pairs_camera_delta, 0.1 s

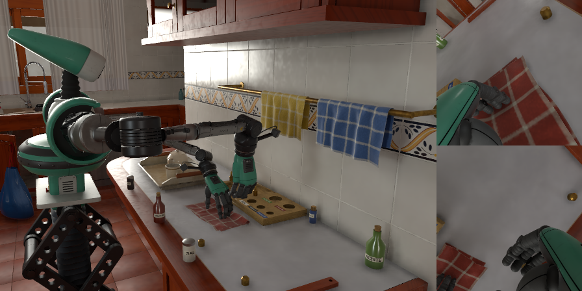R 64 125 1162, -33 47 82, 29 88 -39, 33, tips 15 22 125, 21 71 125, 4 71 125, -12 72 122, -28 74 110. L -14 254 1414, 1 98 22, -53 -18 83, 96, tips 15 9 124, 21 -101 125, 4 -103 125, -13 -102 122, -28 -101 104. Base. Camera 591, -1 -97 -23

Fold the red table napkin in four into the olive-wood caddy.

R: position x=+1 y=+0 z=+0 thumb thumb_x=+0 thumb_y=+0 thumb_z=+0 index index_x=+0 index_y=+1 index_z=+0 middle middle_x=+0 middle_y=-1 middle_z=+0 ring ring_x=+0 ring_y=+0 ring_z=+0 little little_x=+0 little_y=+0 little_z=+0 | L: position x=-1 y=+3 z=+1 rotation rx=+0.2 ry=-0.1 rz=+0.3 grip=-23 thumb thumb_x=+0 thumb_y=-22 thumb_z=+3 index index_x=+0 index_y=+9 index_z=+2 middle middle_x=+0 middle_y=+7 middle_z=+1 ring ring_x=+0 ring_y=+6 ring_z=+0 little little_x=+0 little_y=+4 little_z=+2 | base forward=+0 left=+0 turn_left=+0.0
